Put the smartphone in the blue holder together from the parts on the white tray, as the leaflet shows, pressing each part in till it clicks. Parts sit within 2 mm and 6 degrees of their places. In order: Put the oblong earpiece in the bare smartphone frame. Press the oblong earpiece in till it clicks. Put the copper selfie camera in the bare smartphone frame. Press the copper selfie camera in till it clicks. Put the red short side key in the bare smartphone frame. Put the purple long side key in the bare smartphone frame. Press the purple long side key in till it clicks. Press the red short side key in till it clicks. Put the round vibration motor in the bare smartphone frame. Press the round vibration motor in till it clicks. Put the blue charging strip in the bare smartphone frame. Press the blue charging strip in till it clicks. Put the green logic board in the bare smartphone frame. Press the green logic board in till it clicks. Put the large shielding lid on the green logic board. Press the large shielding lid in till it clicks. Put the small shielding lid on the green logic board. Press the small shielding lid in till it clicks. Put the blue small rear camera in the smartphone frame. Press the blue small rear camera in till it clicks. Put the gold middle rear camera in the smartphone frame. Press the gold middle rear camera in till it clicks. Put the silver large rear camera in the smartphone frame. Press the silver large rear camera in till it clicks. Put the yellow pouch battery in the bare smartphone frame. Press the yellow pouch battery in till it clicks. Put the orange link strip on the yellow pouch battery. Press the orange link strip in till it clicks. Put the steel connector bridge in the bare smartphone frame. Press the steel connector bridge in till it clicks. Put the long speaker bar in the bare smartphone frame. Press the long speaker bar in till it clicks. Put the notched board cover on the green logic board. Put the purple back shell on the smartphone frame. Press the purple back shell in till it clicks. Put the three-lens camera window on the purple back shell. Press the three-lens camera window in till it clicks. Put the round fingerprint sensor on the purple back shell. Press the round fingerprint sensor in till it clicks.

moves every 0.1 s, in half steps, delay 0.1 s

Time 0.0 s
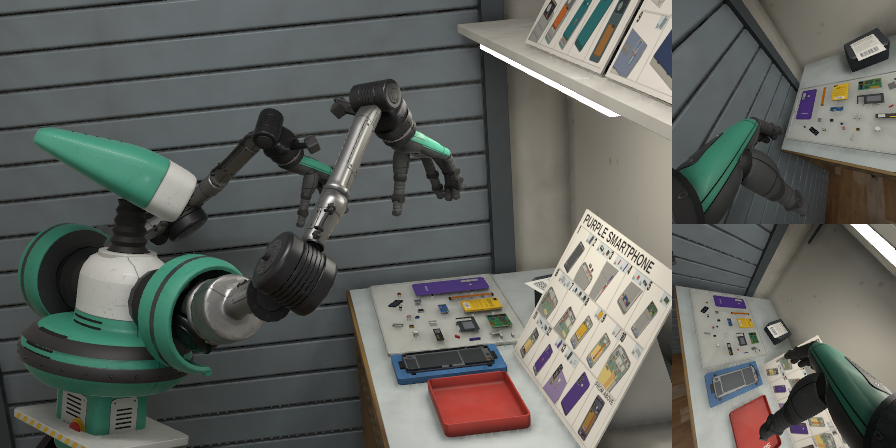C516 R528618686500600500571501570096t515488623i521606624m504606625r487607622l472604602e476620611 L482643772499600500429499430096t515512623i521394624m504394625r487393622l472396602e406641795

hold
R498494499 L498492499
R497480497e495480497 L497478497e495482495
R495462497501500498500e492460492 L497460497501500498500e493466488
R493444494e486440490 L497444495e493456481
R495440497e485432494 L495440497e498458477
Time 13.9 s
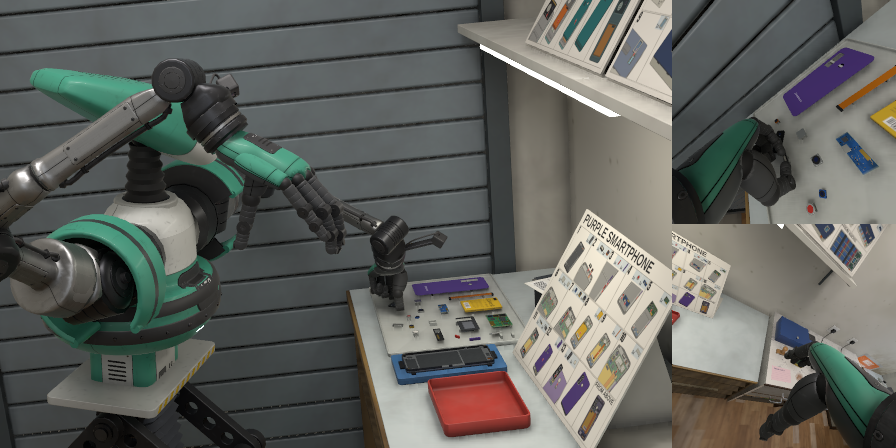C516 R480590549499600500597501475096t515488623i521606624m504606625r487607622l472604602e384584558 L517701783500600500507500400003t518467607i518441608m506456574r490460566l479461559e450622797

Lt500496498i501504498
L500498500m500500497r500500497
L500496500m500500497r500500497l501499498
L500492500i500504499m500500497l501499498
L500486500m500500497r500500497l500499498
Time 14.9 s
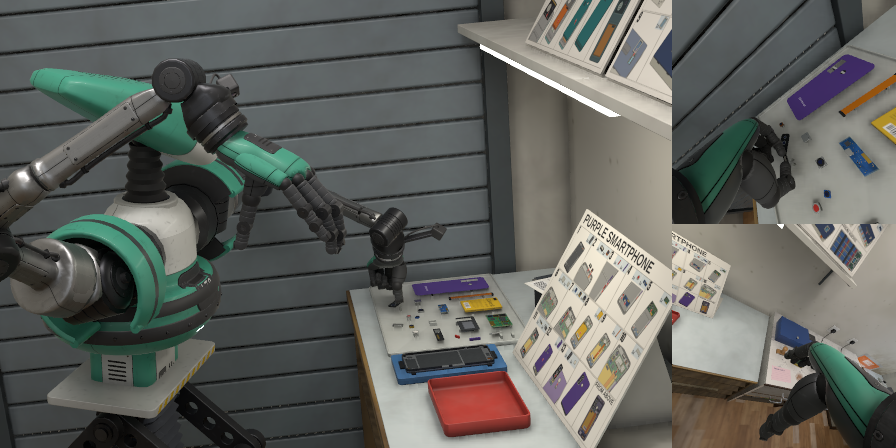C516 R480590549499600500597501476096t515488623i521606624m504606625r487607622l472604602e384584558 L517696783500600500507500400002t518466606i518442608m506456566r490459559l479459553e448622797

Li501504497m500500499r499499499
hold
L501498499500502500500
L503490497500510500500
L503484494500520500500
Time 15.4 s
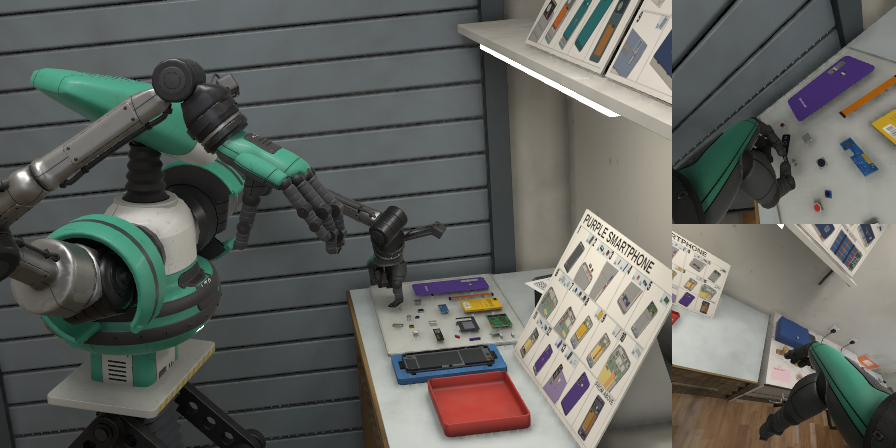C516 R480590549499600500597501475096t515488623i521606624m504606625r487607622l472604602e384584558 L517696783500600500506500400003t518466606i519442608m506455564r490458557l478458552e448622797

L505482488500530500500
Re500500500 L509484481500538500500e479504505
L513486474501540499500
L516488468501540499500
L515492465500540500500
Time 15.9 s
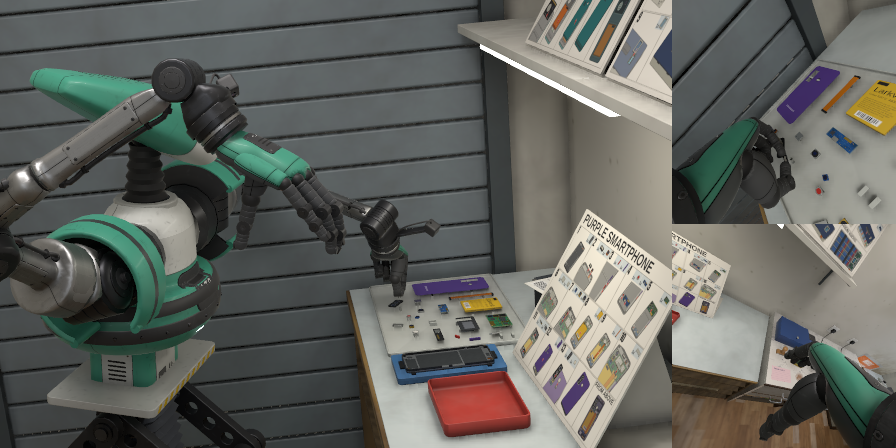C516 R480590549499600500597501476096t515488623i521606624m504606625r487607622l472604602e384584558 L519692779500600500480500402003t518466606i519442608m506455564r490458557l478458552e444622798

L518492462500540500500
L519494461500540500500
L519494461499540499500
L519494461499542499500
L518496462500540500500
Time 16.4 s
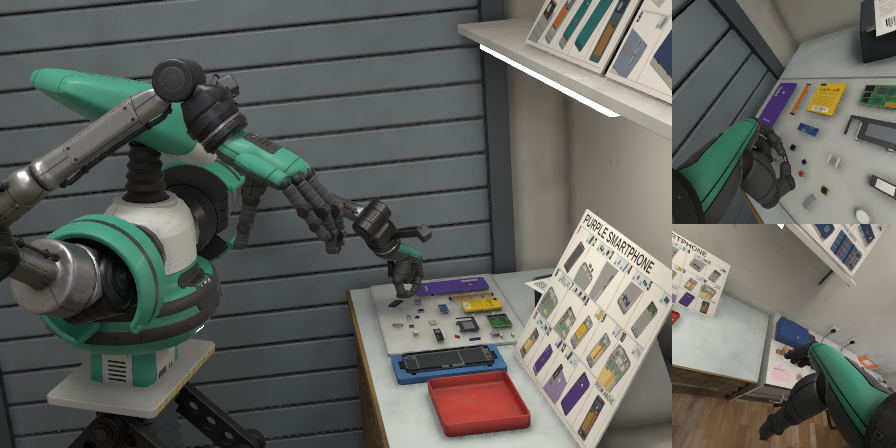C516 R480590549499600500597501475096t515488623i521606624m504606625r487607622l472604602e384584558 L524690770500600500447500415003t518466606i519442608m506455564r490458557l478458552e444621798

L518496462500540500500
L518498462500540500500
L518498462499540499500
L518498460499540499500
L519496461499540499500
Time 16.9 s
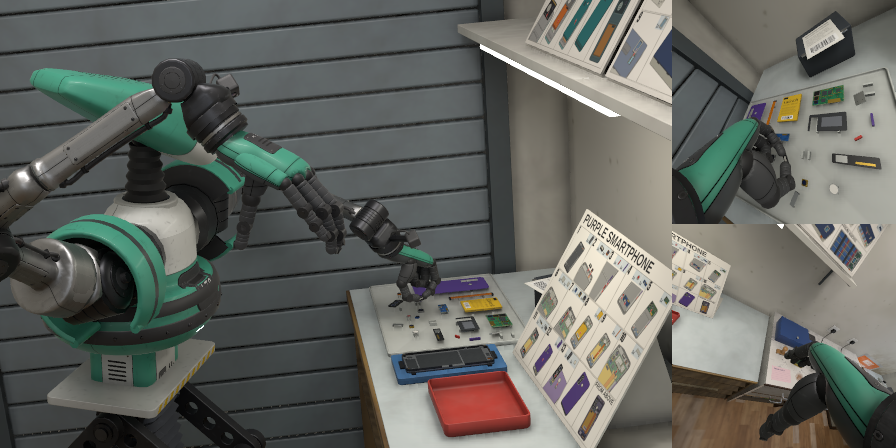C516 R480590549499600500597501475096t515488623i521606624m504606625r487607622l472604602e384584558 L528690760499600500421500439003t518466606i519442608m506455564r490458557l478458552e444621798

L519498461500540500500
L518498462501540499500
L518498462500540497500
L518498462499540499500
L518500462500540500500
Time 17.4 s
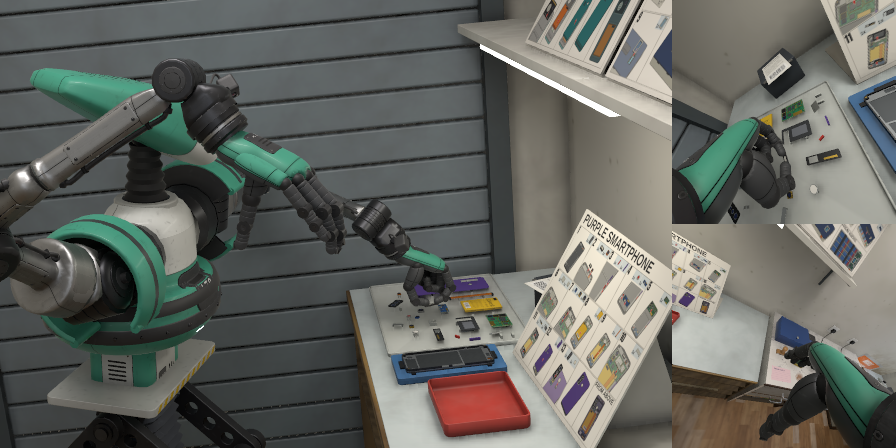C516 R480590549499600500597501475096t515488623i521606624m504606625r487607622l472604602e384584558 L533689750500600500404500471003t518466606i519442608m506455564r490458557l478458552e446621798

L519500461500540500500
L519498461499540499500
L520498464499540499500
L518500462500540500500
L519500461500540500500
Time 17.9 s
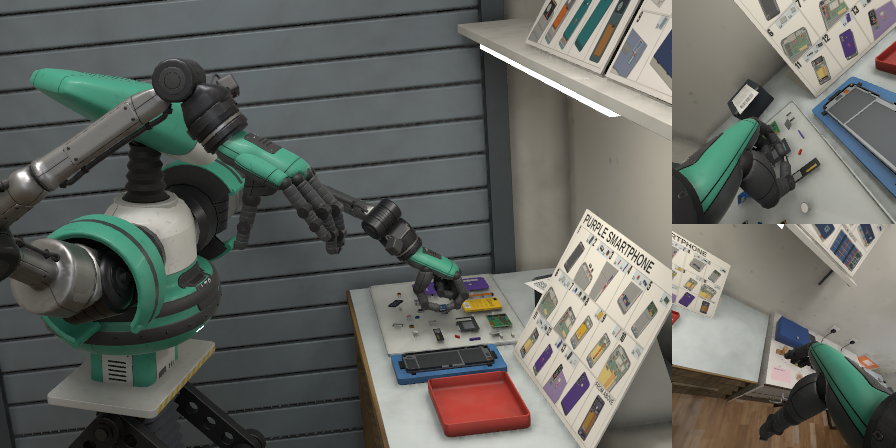C516 R480590549499600500597501476096t515488623i521606624m504606625r487607622l472604602e384584558 L538689740500600500400500506003t518466606i519442608m506455564r490458557l478458552e451622797

L519498461500540500500
L520500464499540499500
L518500462499540499500
L518502462500540500500
L519500461500540500500
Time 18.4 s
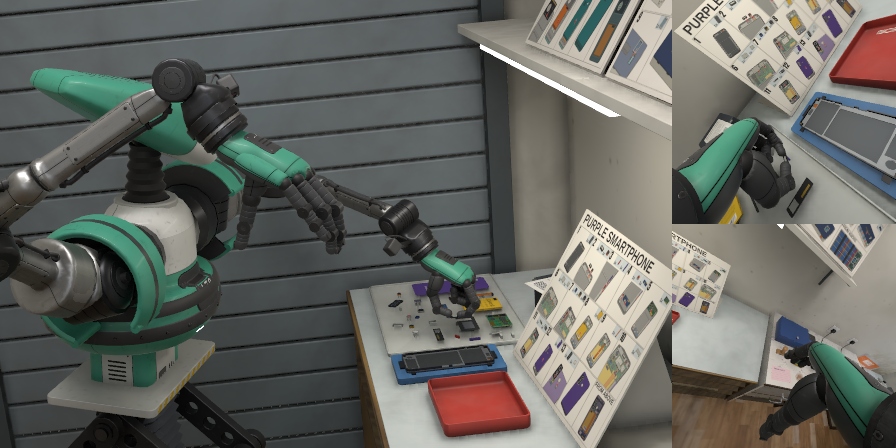C516 R480590549499600500597501476096t515488623i521606624m504606625r487607622l472604602e384584558 L543690730500600500409500540003t518466606i519442608m506455564r490458557l478458552e458623794

L519500461500540500500
L518502462499540499500e536500481
L518504462500540497500t501496498i501504499r500499500e540498477
L521502462500540497500
L518504462500540500500
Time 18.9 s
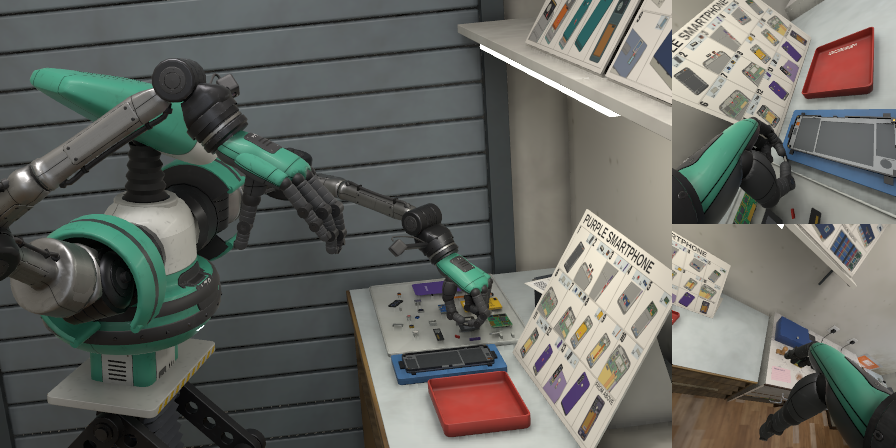C516 R480590549499600500597501476096t515488623i521606624m504606625r487607622l472604602e384584558 L548690720500600500428500570003t518466606i519442608m506455564r490458557l478458552e467624789

L518504465500540500500
L517504467500542500500
L516506468500542500500
L514508472500540500500
L512510478501540499500
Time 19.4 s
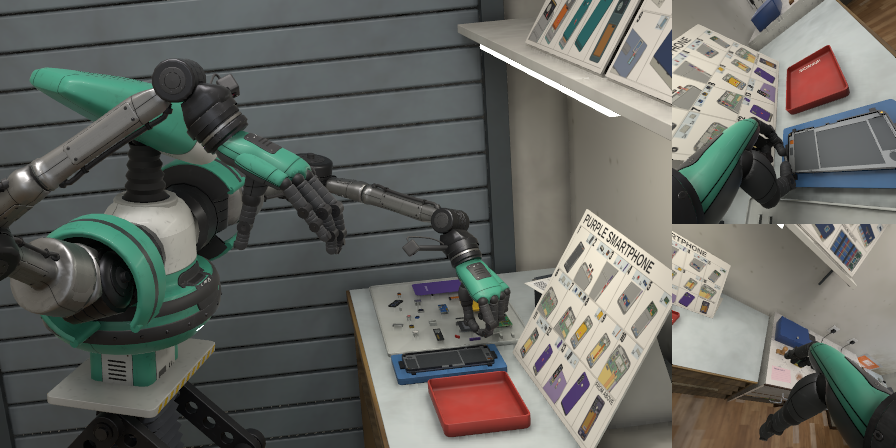C516 R480590549499600500597501476096t515488623i521606624m504606625r487607622l472604602e384584558 L552691711500600500458500591003t518466606i519443608m506455564r490457557l478458552e478626781

L509510481500540497500
L506512487500536500500
L505512491500530500500
L501510496500520500500
L500506497500510500500
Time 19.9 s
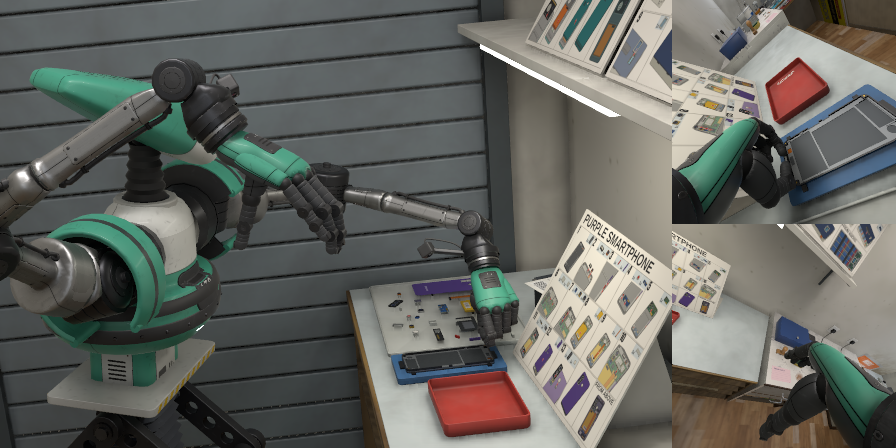C516 R480590549499600500597501475096t515488623i521606624m504606625r487607622l472604602e384584558 L555694707500600500489500599003t518466606i519442608m506455564r490457557l478458552e485630773

hold
hold
hold
L500504500
L501510499e503496497
L503514497501500499500
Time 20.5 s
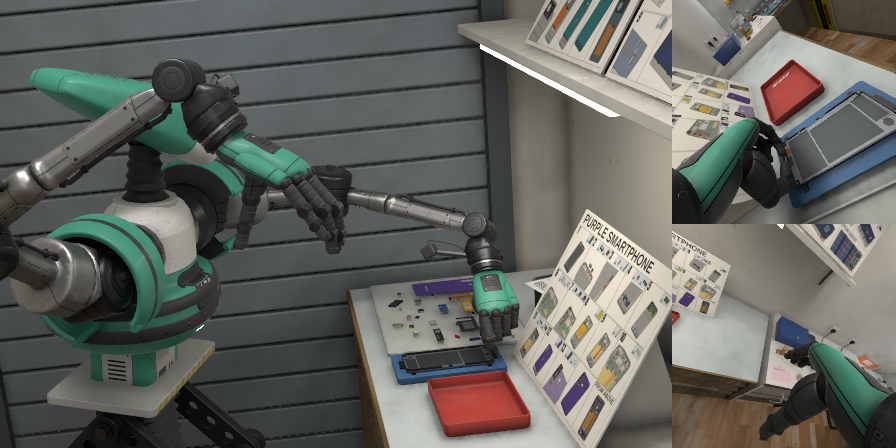C516 R480590549499600500597501475096t515488623i521606624m504606625r487607622l472604602e384584558 L555695707500600500493500600003t518466606i519442608m506455564r490457557l478458552e486631772

L503510497
L500508500
L500506500
hold
hold
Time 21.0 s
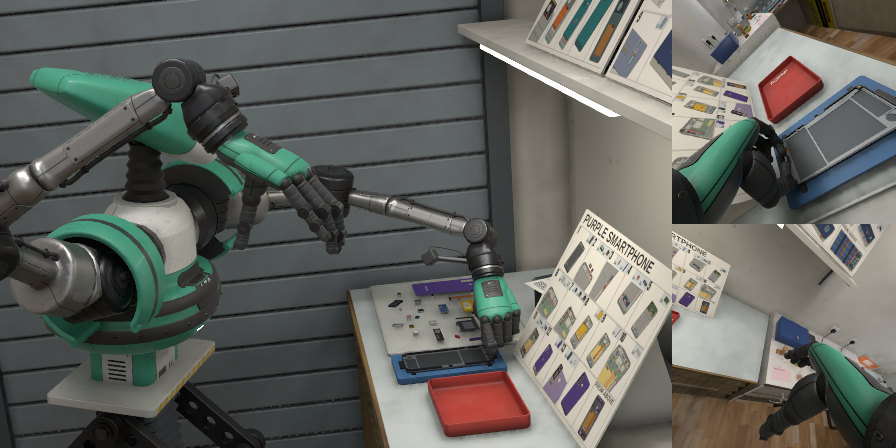C516 R480590549499600500597501476096t515488623i521606624m504606625r487607622l472604602e384584558 L555698706500600500493500600003t518466606i519442608m506455564r490457557l478458552e487631771

hold
Lt500498499i500502499
Lt501500500i500501500
Lt500501500i500499500
Lt500502500i500498500
Lt500503500i500497500
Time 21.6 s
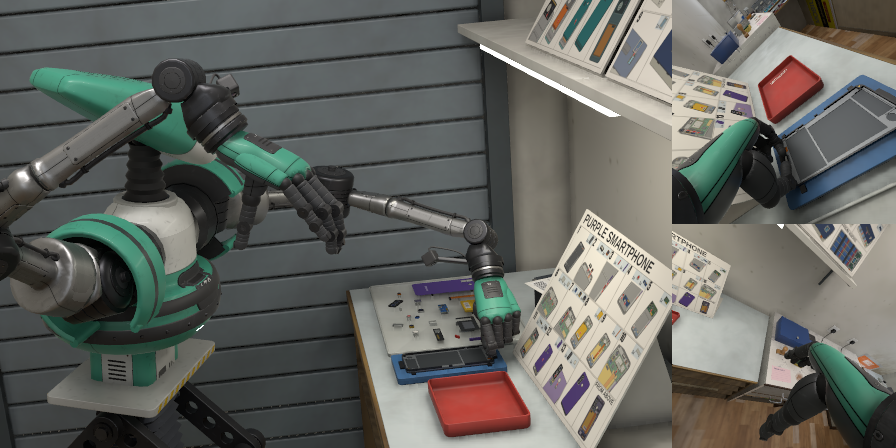C516 R480590549499600500597501476096t515488623i521606624m504606625r487607622l472604602e384584558 L555698706500600500493500600003t519467606i519442608m506455564r490457557l478458552e487631771

Lt499502500i499495500m500501504r500500502l500501502
Lt499500500m500500506r501503504l501503503
Li499498499m500500506r500503504l500501503
L500496500m500500505r500501503l500500502
L500490500m500501504r500500502l500500502
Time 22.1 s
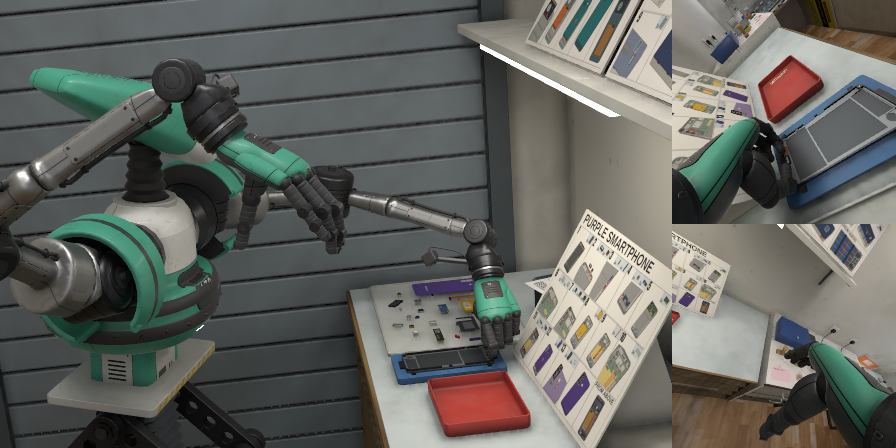C516 R480590549499600500597501476096t515488623i521606624m504606625r487607622l472604602e384584558 L555698706500600500493500600008t517469606i518437608m506456570r490460561l479461555e487631771

L500484500t500495500i500505500r500500504l501501504
L497478500m500500502r500500504
L497474500i501505500
L497474500i501505500l500500501
L497482500499500501500t500499500i501505500
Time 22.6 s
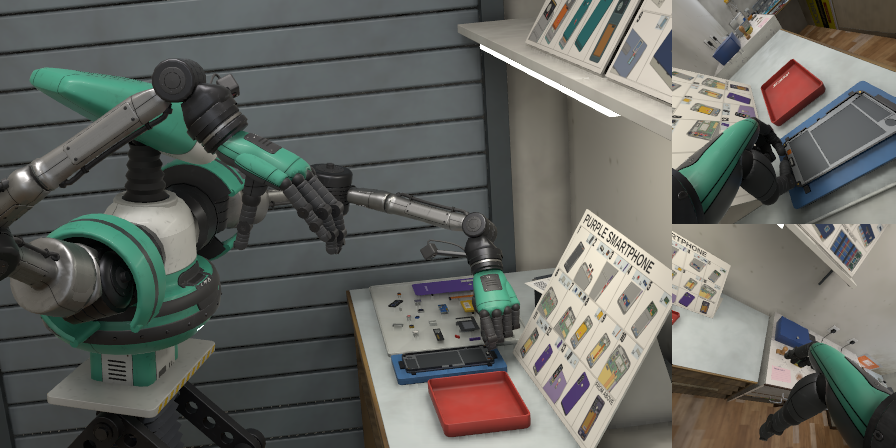C516 R480590549499600500597501476096t515488623i521606624m504606625r487607622l472604602e384584558 L555694706500600500493500600000t517464606i518442608m506457574r490460566l479461559e486630772

Lt500499500i500505500
L500498500t500498500i500504500
Lt500497500
Lt500496500
L500506500t500495500
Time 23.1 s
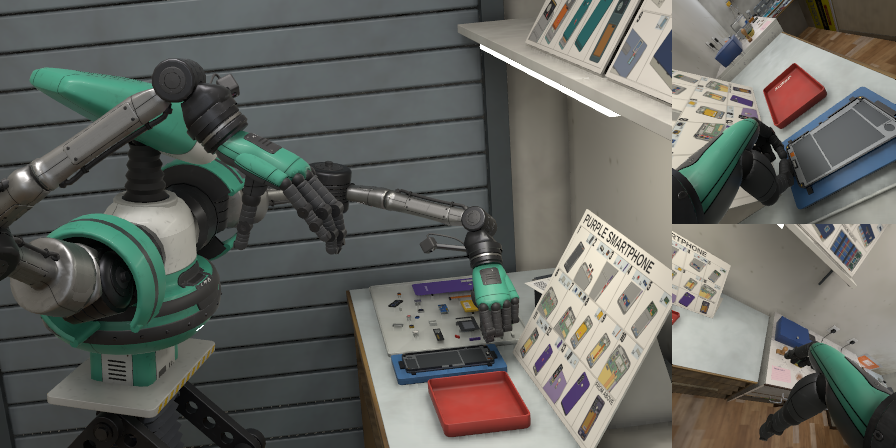C516 R480590549499600500597501476096t515488623i521606624m504606625r487607622l472604602e384584558 L555692706500600500493500600000t517462607i519448608m506457574r490460566l479461560e486629772

L500518500t500499499i500502499
L499528499t501498498i501504498m500500498r500500498l500500498
L499528499m500500497r500500497
L500524500m500500497r500500497l501500497
L500518500t500498499m500500497r500500497l501499498
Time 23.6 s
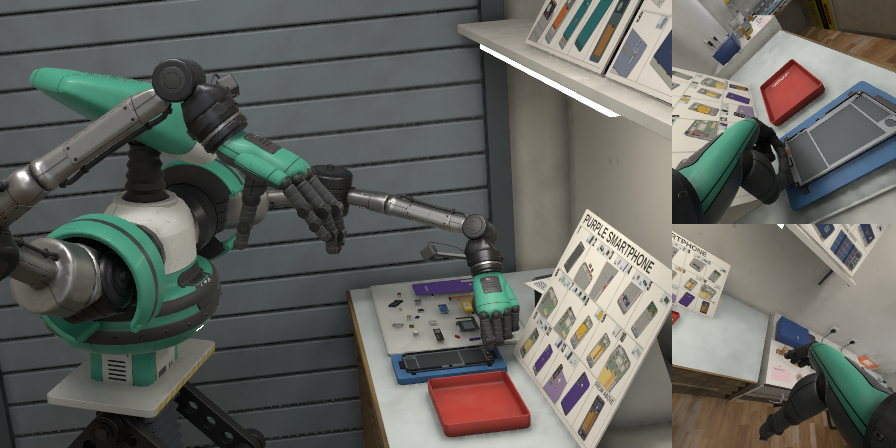C516 R480590549499600500597501475096t515488623i521606624m504606625r487607622l472604602e384584558 L555697706500600500493500600000t518460606i519449608m506457572r490460564l478461558e486631772

L500512500m500500497r500499498
L500508500r500499498l500499499
L500508500t500496498i500504498m500500498r500499498l500499498
Lm500500497r500499498
Lr500499497l500500498
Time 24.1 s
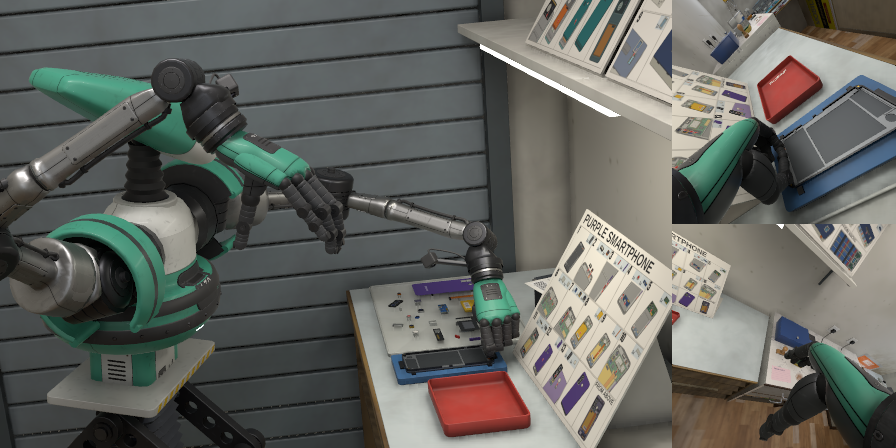C516 R480590549499600500597501476096t515488623i521606624m504606625r487607622l472604602e384584558 L555699706500600500493500600000t518460606i519449607m507456568r490459561l479460555e486632771

Lm500499498l500500498
Lm500499498
L499500501
L499492501
L500482500r499499499
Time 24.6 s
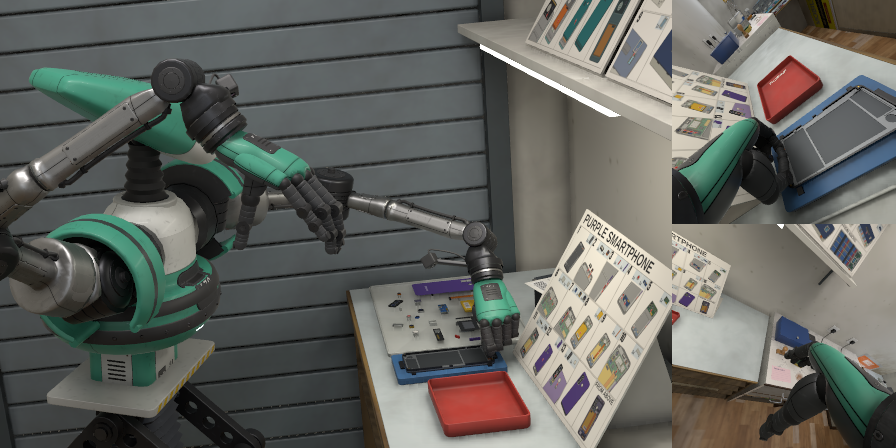C516 R480590549499600500597501476096t515488623i521606624m504606625r487607622l472604602e384584558 L555699706500600500493500600000t517460606i519450607m507455565r490458558l478459553e486632771

L501470501i501503498
L500464500
L500466500e497482506
L499476499
hold
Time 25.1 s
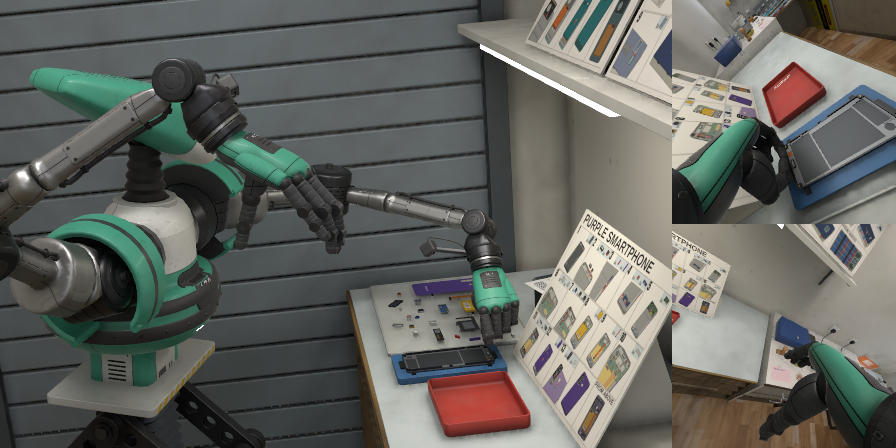C516 R480590549499600500597501475096t515488623i521606624m504606625r487607622l472604602e384584558 L555693706500600500493500600000t517460606i520449608m507455565r490457557l478459552e486630772

Ll500499500
Lt501498499i500502499
Lm500500501r500501501l501500501
L496498510501496499500t500499499i500500499m500501502l501501501
L490494526500488500500t500502500i500496500m500501505r500500503l500500502
L484492547500478500500t500506500i499491500m500501507r500500504l501502503
